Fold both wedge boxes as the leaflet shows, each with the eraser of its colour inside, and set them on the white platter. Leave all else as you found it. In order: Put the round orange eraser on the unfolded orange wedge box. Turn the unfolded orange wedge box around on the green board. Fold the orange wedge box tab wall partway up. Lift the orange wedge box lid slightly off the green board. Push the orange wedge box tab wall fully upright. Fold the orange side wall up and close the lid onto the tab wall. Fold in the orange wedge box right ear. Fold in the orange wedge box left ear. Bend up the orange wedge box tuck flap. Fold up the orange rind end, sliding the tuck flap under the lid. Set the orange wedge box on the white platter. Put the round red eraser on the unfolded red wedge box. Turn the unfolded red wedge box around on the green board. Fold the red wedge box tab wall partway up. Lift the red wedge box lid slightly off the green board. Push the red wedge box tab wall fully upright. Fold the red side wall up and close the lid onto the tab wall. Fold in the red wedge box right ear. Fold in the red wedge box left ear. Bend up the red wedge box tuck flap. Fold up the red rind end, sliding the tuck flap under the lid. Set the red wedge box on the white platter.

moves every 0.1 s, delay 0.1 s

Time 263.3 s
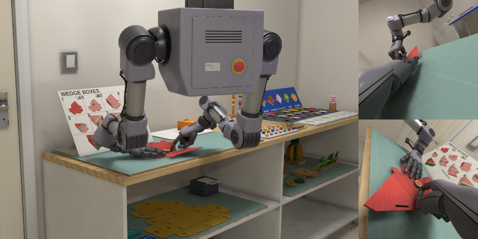C510 R508628758485598510401486498000t533578595i527611621m505540564r489537559l473536554e563595681 L465640730535593510414537465029t556396574i530357597m505348604r480357598l456378585e462589650

L494476506500503505500m500499499r500499499
Ri500497501 L489468514501504507500m500496496
R499504499 L485469525500506508500m500496496r500498498
Ri500496501 L484480536499507508500r500499499
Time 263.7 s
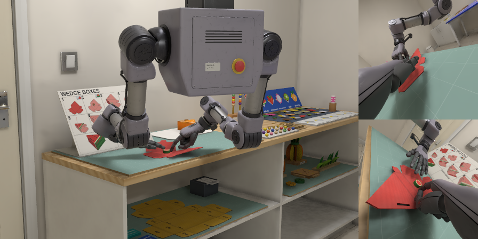C510 R508629758484598510401484498000t533578595i527612620m505540564r489537559l473536554e564595681 L463630733529595509410530468028t556396574i530357597m505349605r480356599l456378585e463588653

L485490543498507508500m500499499
Ri500496502 L486494540498506507500
L487495536499506507500
L491499522499507507500
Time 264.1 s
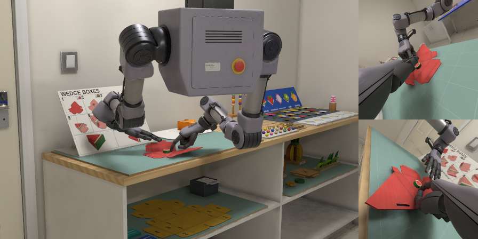C510 R508629758484598510401484498000t533578595i527612620m505540564r489537559l473536554e564595681 L456624749519598504405520476030t556396574i530357597m505347602r480355598l456378585e457572673

Ri499495502 L496504508499508507500
L499511499499507505500
L500513496500506502500
Ri499494502 L500513494502505501500
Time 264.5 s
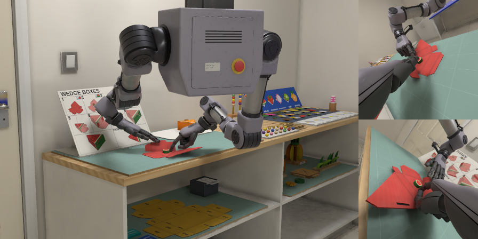C510 R508629758484598510401484498000t533578595i527612621m505540564r489537559l473536554e564595681 L453626754511599501402511486030t556396574i530357597m505347602r480355598l456378585e454556684

L501512493503503500500
Ri499494502 L503512492504502500500
L502510492505501500500
Ri499493503 L502508491508500501500
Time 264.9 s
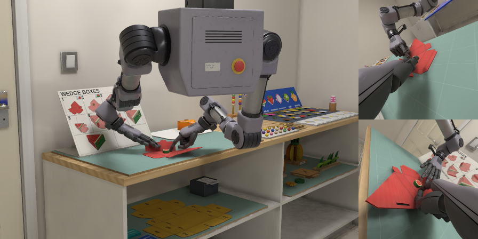C510 R508629758484598510401484498000t533578595i527612621m505540564r489537559l473536554e563595681 L454630752510599505401511492030t556396574i530357597m505347602r480355597l456378585e454559683

L502505490510499501500
Ri499493503 L502504491510499501500
Ri499492503 L501503493508499500500
L500505496506499500500
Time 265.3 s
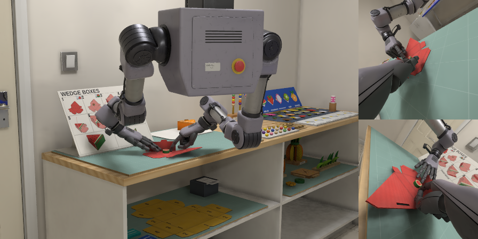C510 R508629758484598510401484498000t533578595i527611621m505540564r489537559l473536554e563595681 L454633749509598519401510493030t556396574i530357597m505347602r480355597l456378585e460575670

L500508497505500500500
R501501498i499493502 L501510499504500500500
R502498498 L500510499503500501500i500499499m500499499
R502493499499500498500i499493502 L501509498
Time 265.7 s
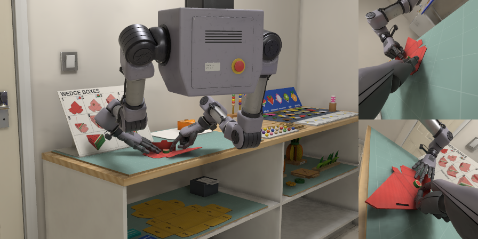C510 R508628758484598510401484498000t533578595i526609622m505540564r489537559l473536554e563595681 L454635749509596526401512492032t556396574i531354594m505345600r480355597l456378585e460577668

R502488501497499499500 Li500502503m500501500
R500480503495499500500i500501500 Li499504505
R499474504494499501500i501505498 Li499505506m500502502
R499472504494499503500i501506498 Lm500503503
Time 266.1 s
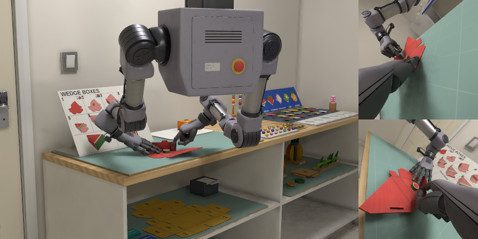C510 R508622759484599505401485498000t533578595i526605623m505540564r489537559l473536554e563594686 L454636749510596526401513493033t556396574i531352591m505344598r480355597l456378585e460577668

R498475504495499505500 Li499506507m500505506
R497479505497500505500i500503499 Li499509510m500505507
R496484505499500505500 Li499509510m500506507
R497492503500500504500 Li499509510m500505505
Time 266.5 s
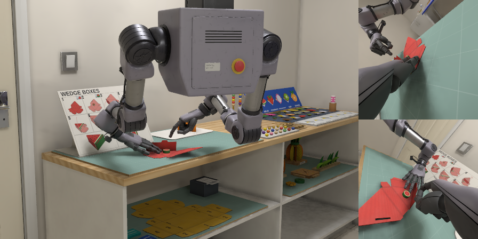C510 R507613760479598500402479498000t533578595i526610621m505540564r489537559l473536554e565592691 L455636749510596526401513493032t556396574i531353592m505344599r480355598l456378585e460577668

R499497501 L500505498500500503500i499509510m500505506
Li499510511
Li499510511m500505506
R501501498 Li499511511
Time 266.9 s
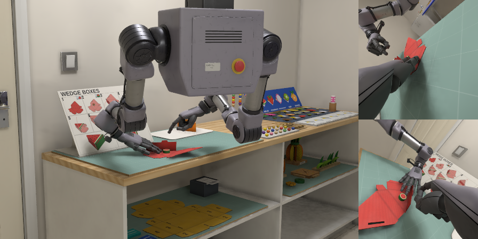C510 R506610761476597500403476498000t533578595i526611621m505540564r489537559l473536554e566592692 L455636749511596527401514493031t556396574i531354593m505346601r480355598l456378585e460577668

R508502494 L499506498499500504500i499511512m500505506
R517503489500501501500 L498506498497500503500
R529505482500501502500 L499506498495500503500i498511512m500505506
R538506477499501503500 L499506497494500503500i499510511
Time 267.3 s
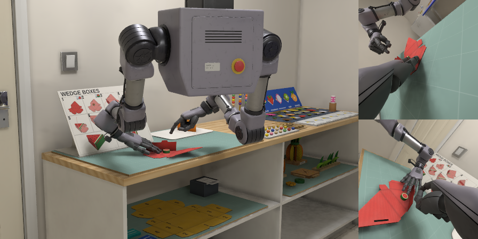C510 R509611759475597500403475499000t533578595i527611621m505540564r489537559l473536554e570593690 L455635749512596525401514493030t556396574i531355595m505346602r480355598l456378585e459577668

R544507473499502504500 L499506497494500504500i499511511
R545507472500502504500 L498506498495500504500
R545508472500502504500 L498506498496500504500i499511511r500500499
R544508472500501503500 Lm500506505
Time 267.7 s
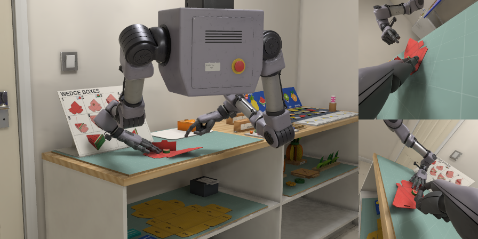C510 R526613749471596501404471501000t533578595i527611621m505540564r489537559l473536554e598592681 L455636748513597518401515492030t556396574i530356596m505346602r480355598l456378585e458574671

R542511473500502503500
R537516475499502503500 Lm500505505
R521524484499503503500 L498506498m500506505r500499499
R505531494500503503500 Lm500505505
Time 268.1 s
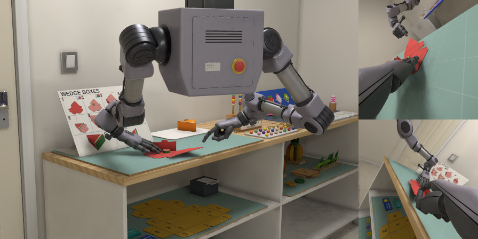C510 R544618739467594501406467504000t533578595i527611621m505540564r489537559l473536554e629576674 L455636748514598517401515492029t556396574i530357597m505347601r480356597l456378585e457573672

R490525501500502505500 Li499510511m500506506
R482514505501501506500
R482502506501500508500
R484495505501500508500 Li498512511
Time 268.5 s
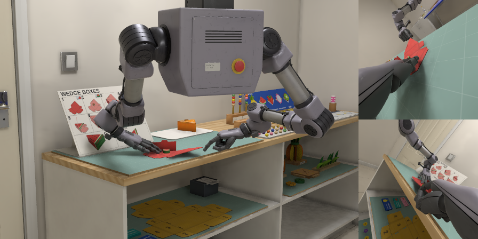C510 R542627739461592503408461507000t533578595i527611621m505540564r489537559l473536554e624581669 L455635748513598517401515492030t556396574i530356597m505347601r480355596l456378585e458573672

R487488504500500508500 Li498512512r500500501
R487482504500500508500 Li498512511m500506507
R487480504501500508500 Li499510509r500501502
R485478504501500508500 Li499509509m500506507r500502502
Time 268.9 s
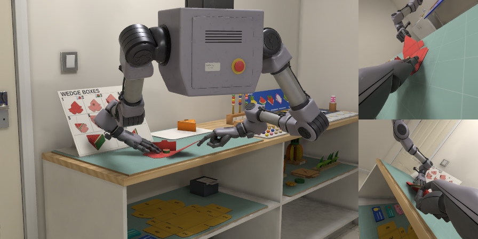C510 R535622741449586503414449506000t533578595i526611621m505540564r489537559l473536554e621582672 L455635748514598517401515492029t556396574i530357597m505347602r480354596l456378585e458573672

R482480505501500508500 Li499510509m500505506r500501501
R479483506500500508500 Lm500504505
R476485507500500507500
R475487508500500505500 Lr500500501
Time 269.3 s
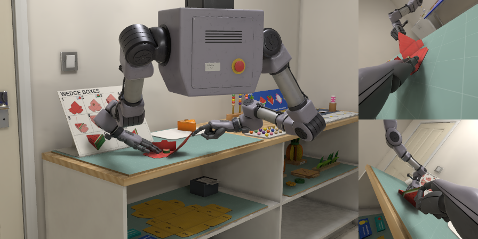C510 R528614743441580504420440506000t533578595i526610621m505540564r489537559l473536554e618584673 L455635748514598517401515492029t556396574i530357597m505347602r480356598l456378585e458573672

R474489509500500503500 Li499510510m500504505
R473490509501500502500 Li499511511m500504504
R473492509 Lm500505505r500502502
R472494509 Li499510511m500507507r500503502
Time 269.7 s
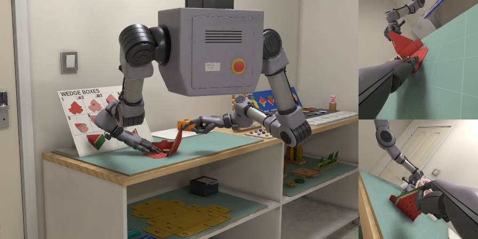C510 R517609747436577504423436505000t533578595i526610621m505540564r489537559l473536554e605590675 L455635748513598517401515492030t556396574i530357597m505346602r480355598l456378585e458573672

R472498509 Lm500505505
R472502510 Lr500499498
R473506510 Li498511511
R475509509500501498500 Li498512511
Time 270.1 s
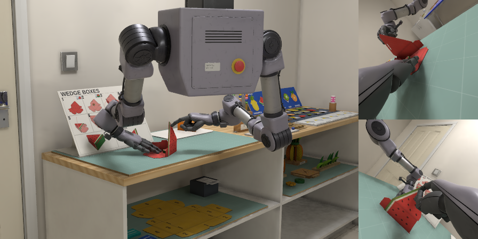C510 R505608751436577504423436505000t533578595i526610621m505540564r489537559l473536554e588595677 L455635748514598517401515492030t556396574i530357597m505347602r480358600l456378585e457573672

R479510507499501495500i500499500 L499507498499500504500
R484509505499500491500 L499507497498500504500i499511510r500499499
R490508503499500486500 L499507497497500504500i499510509
R494506502499500483500i500500501 L499507497496500504500r500499499
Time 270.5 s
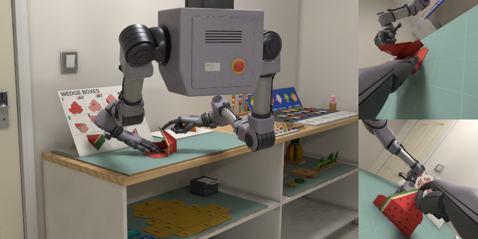C510 R496612754441581504419441506000t533578595i526610621m505540564r489537559l473536554e574596679 L455635748514598516402515492029t556396574i530357597m505347602r480357598l456378585e457572672

R497505500498500484500i500499501 Lr500499499
R498504499499500486500i500499501 L498506498r500499499
R499505499499500489500i500499500 Li499510510r500499499
R498506499499500492500
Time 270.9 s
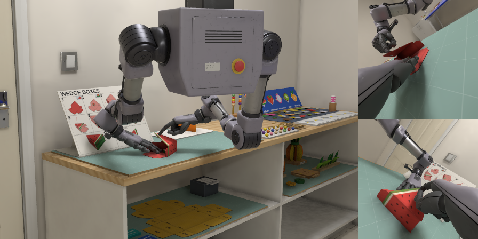C510 R495614755460592502408460507000t533578595i526610622m505540564r489537559l473536554e562595680 L455636748514598513402516492029t556396574i530358597m505347602r480356597l456378585e457571674

R498507500499500495500
R498506499500500496500 Li499509509r500499500
R499506499500500497500
R499506499500500497500
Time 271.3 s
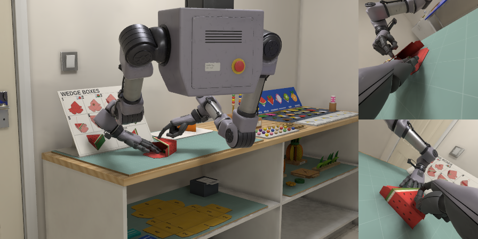C510 R495617755468595502405468507000t533578595i526610621m505540564r489537559l473536554e557594680 L455636748514598513402515492029t556396574i530357597m505346602r480354596l456378585e457571674

Lr500499499
R499505499 Lr500500501
Ri500496502
hold
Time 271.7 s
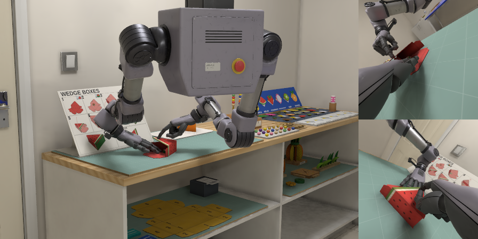C510 R495617755469595502405469507000t533578595i527612620m505540564r489537559l473536554e557594680 L455636748514598513402515492029t556396574i530357597m505347602r480354596l456378585e457571674

Lm500505506
R499502498i500495502
R498500498500500499500 Li499508509
R498497498500500501500 L499506497498500504500
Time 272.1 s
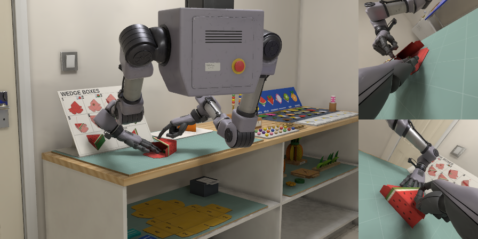C510 R494617755469595502405469506000t533578595i527611621m505540564r489537559l473536554e557594681 L455636748514598513402515492029t556396574i530357597m505346602r480355597l456378585e457571674

R499496498i500496501 L499506497497500503500r500501501
R499497498500500500500 L500506497496500503500i499510509m500505506
R499499498500500500500i500499500 L499506497496500504500i499510510
R499502499i500501500 L499506498497500504500i499509509
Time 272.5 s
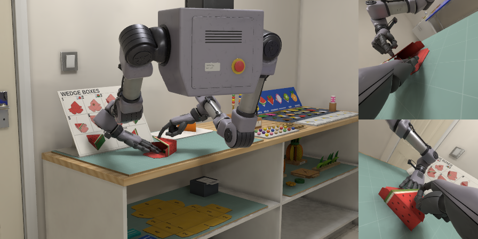C510 R494615755468595502406468506000t533578595i526607622m505540564r489537559l473536554e557594680 L455636748515598510402516491029t556396574i530358598m505346602r480355598l456378585e456569675

R499506499 Li499507507m500506507
R499506500500500499500i500502500 Li499508508m500507507
R499505499500500498500 Li499508507m500508508
R499504499500500498500i500501499 Li499507506
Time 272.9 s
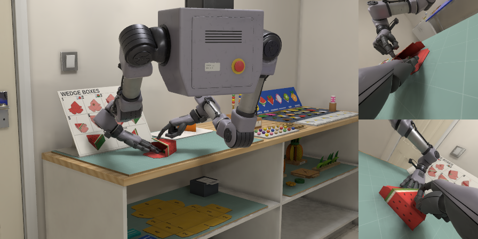C510 R493617755468595502405468506000t533578595i526609622m505540564r489537559l473536554e557594680 L455636748515598508402516491029t556396574i530358598m505346602r480356598l456378585e455568676

R499504499500500498500i500501499 Lm500505505
hold
Li499506506
Lm500506506
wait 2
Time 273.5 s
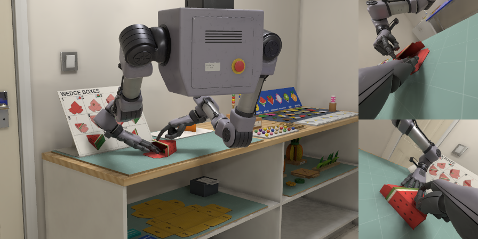C510 R493618755470595502405470506000t533578595i526610621m505540564r489537559l473536554e555594680 L455636748515599508402516491029t556396574i530358598m505346601r480355598l456378585e455568676

Lr500500499
R500501499 Li499506506m500507507
hold
Lm500507508
Lr500498499
Ri500499501 Li499506507m500508508
Lm500508508r500500501
R501502499 Lr500501501
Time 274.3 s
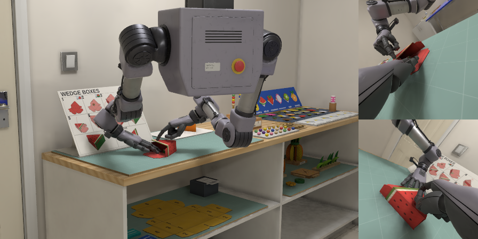C510 R493618755470595502405470506000t533578595i526610621m505540564r489537559l473536554e555594680 L455636748515599508402516491029t556396574i530358598m505346601r480354596l456378585e455568676

R502503499 Lm500508509r500502501
R503504498499500499500i500501500 L499505497498500504500i499505506
R502505498i500499500 L499503497497500503500
R501506499 L500502497495500503500i499505505
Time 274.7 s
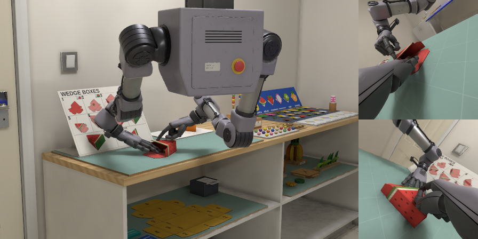C510 R494619755471596501405471507000t533578595i527613621m505540564r489537559l473536554e556594680 L455636748515599507402516491029t556396574i530358598m505346601r480356598l456378585e455567676

R500507498 L500500497492500502500r500499499
R500506498 L499499497491500502500
R500504499i500496501 L499498498493500502500i499504504r500500501
R500501499i500495502 L499498498495500502500i499502502m500506506r500500501
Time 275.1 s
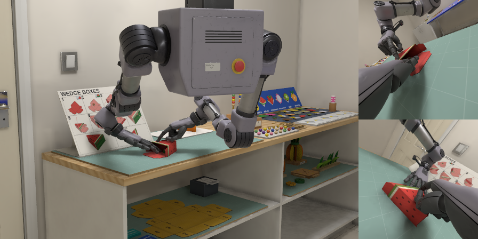C510 R494620755470595501405470507000t533578595i527613620m505540564r489537559l473536554e556594680 L455634747516599498402515489026t556396574i530361602m505348604r480355597l456378585e454561681

R500497499i499494502 Li500497497m500505505
R500493499 Li500495495
R500490499i500495502 L500502499499501501500i501495494m500504504
R502491497500499499500i500499501 Lm500503503
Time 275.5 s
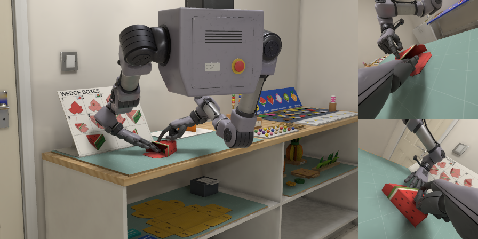C510 R494619754471596501405471507000t533578595i526608622m505540564r489537559l473536554e556594680 L455634746515599495402514488027t556396574i530359600m505349605r480355598l456378585e453558683

R505495492500498499500i500502500 Lm500503503
R509499485500497498500i500503499 Lm500502502
R511500483500496498500 Lm500502502
R508501487 Lm500501501
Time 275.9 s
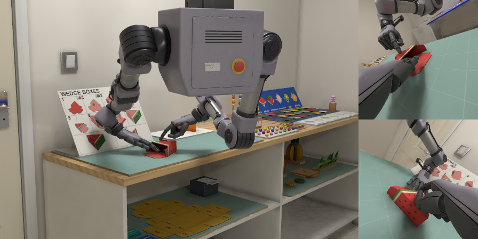C510 R497617750473596501404473504000t533578595i526610622m505540564r489537559l473536554e557595678 L455634746515599494402515489028t556396574i530357597m505349604r480355598l456378585e452555685

R504505493500498499500
R501508497 Lm500501501
R500509499 Lm500501501
R500510500 Lm500501501
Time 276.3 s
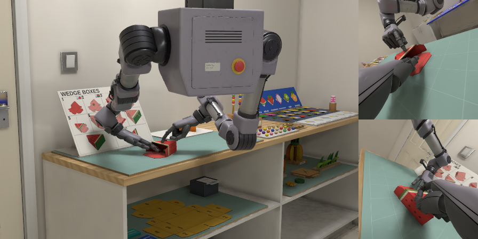C510 R499619748474597500403474501000t533578595i526610621m505540564r489537559l473536554e558596676 L455634746515599494402514489028t556396574i530357597m505348603r480355598l456378585e452554685

R500510500 Lm500501500
R500510500i500498501
Ri500496502 L500500499
Lm500502502
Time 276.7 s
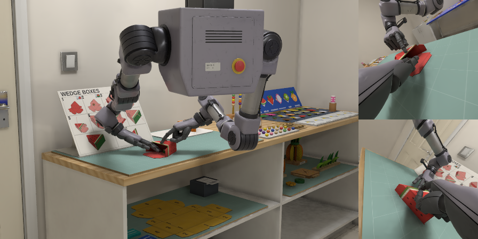C510 R499621748472596500404472501000t533578595i527615619m505540564r489537559l473536554e560596676 L455634746515599494402514489028t556396574i530357597m505348603r480355598l456378585e452554685

Ri499494503
Ri499493503 Lm500501502
L497501500501499500500
Ri499492503 L494500498503497499500
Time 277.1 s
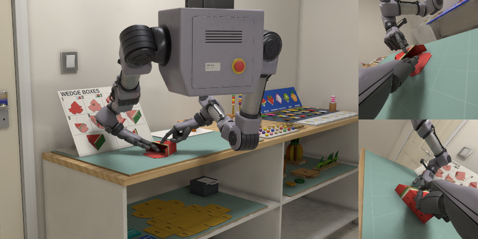C510 R499621748471596500404471501000t533578595i527614620m505540564r489537559l473536554e560596676 L455634746515599495402514489028t556396574i530357597m505348603r480355598l456378585e452557684

Ri499492503 L491500496504495499500m500499500
Ri499491503 L490500493505494499500m500498498
Ri499490503 L489500494504495498500
Ri499488504 L488501494503496496500m500498497
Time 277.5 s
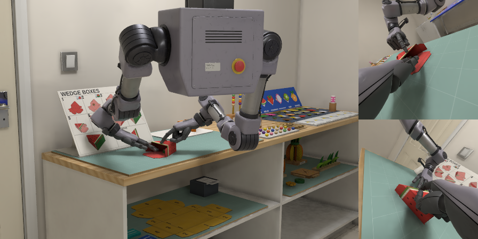C510 R499621748471596500404471501000t533578595i527614620m505540564r489537559l473536554e560596676 L452634745517599502403517483029t556396574i530357597m505348604r480355598l456378585e453567676

Ri499489504 L487502494502496494500m500497497
L487502492502496494500
Ri499489504 L491502489501496495500
Ri499488504 L499502485501495498500m500498498
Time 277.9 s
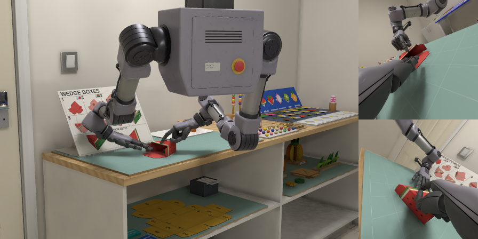C510 R498621748471596500404471501000t533578595i527613620m505540564r489537559l473536554e560596676 L447634743524597506406525478029t556396574i530357597m505346602r480355598l456378585e449571671

L505502483500494499500m500499499
Ri499488504 L510501482500495500500m500499499
L512500485500496500500
Ri499487505 L515501489500496500500
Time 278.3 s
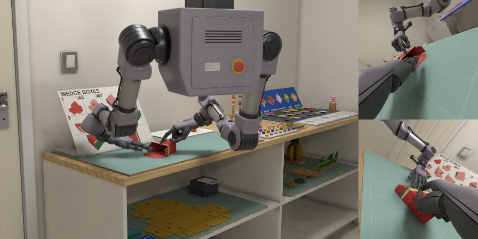C510 R498620748471596500404471501000t533578595i527612620m505540564r489537559l473536554e560596676 L449634736524597508408526471030t556396574i530357597m505345601r480356598l456378585e452580661

R502507499 L516501495500497500500r500500499
Ri499486505 L515500501
L513500505
Ri498485505 L510500506r500500499
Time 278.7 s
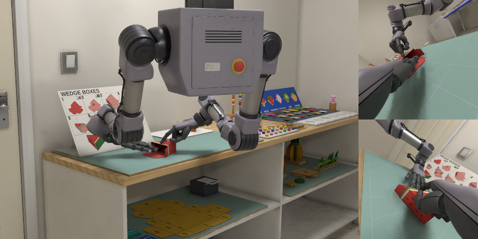C510 R498620748471596500404471501000t533578595i527612621m505540564r489537559l473536554e560596676 L455635735524597509409526467030t556396574i530357597m505345600r480357598l456378585e458585656

L506500505r500500501
Ri498484505
L498501498
L491501491500498499500r500498498
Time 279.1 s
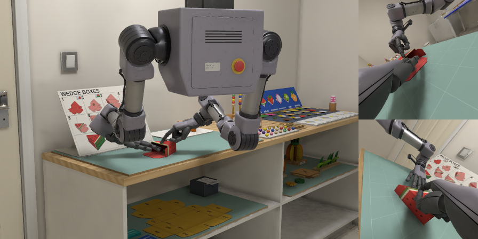C510 R498620748471596500404471501000t533578595i527612621m505540564r489537559l473536554e560596676 L458635737524597509409526467030t556396574i530357597m505345600r480356599l456378585e460584658

L487501483500497498500
Ri498484505 L488501475501496497500
Ri498483505 L492501471501496497500
L496501472501497498500r500501500
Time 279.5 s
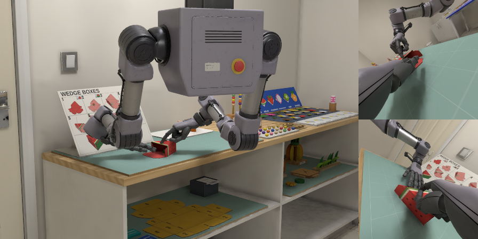C510 R498620748470596500404471501000t533578595i527611621m505540564r489537559l473536554e560596676 L453635730526596511411529464030t556396574i530357597m505345600r480355597l456378585e457588651

L499500479500498498500
Ri498483504 L500500490
hold
hold
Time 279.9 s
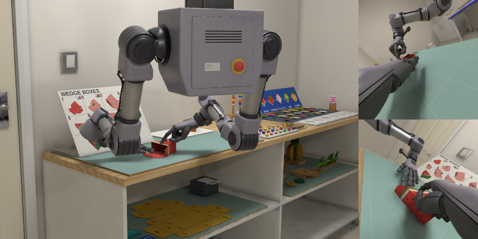C510 R498620748470596500404470501000t533578595i527611621m505540564r489537559l473536554e560596676 L453635723528595513413531462030t556396574i530357597m505345600r480356597l456378585e456592641

hold
hold
Ri498483505
L501501499
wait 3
L506500492498501499500
L513501485496501498500
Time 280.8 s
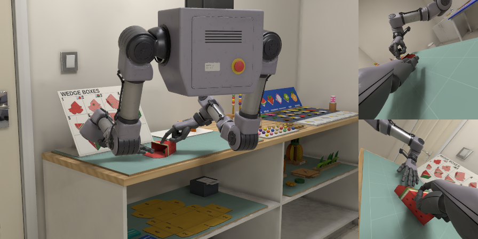C510 R498620748470596500404470501000t533578595i526611621m505540564r489537559l473536554e560596676 L453635722528595512413531462030t556396574i530357597m505345600r480356597l456378585e456592641

L520501477494502496500
L524501474492503495500
L524501478493503496500
Ri498482505 L522501486494502497500
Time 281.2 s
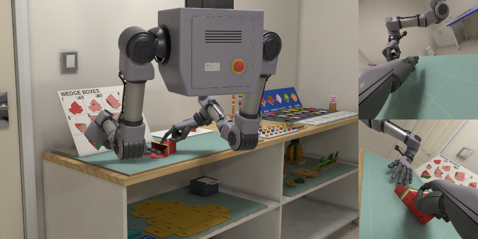C510 R498620748470596500404470501000t533578595i526610621m505540564r489537559l473536554e560596676 L461635713534594503413532462030t556396574i530357597m505345600r480356597l456378585e461594637

L519501498496501498500
L515501507498501499500
L510500511499501499500
L503500510
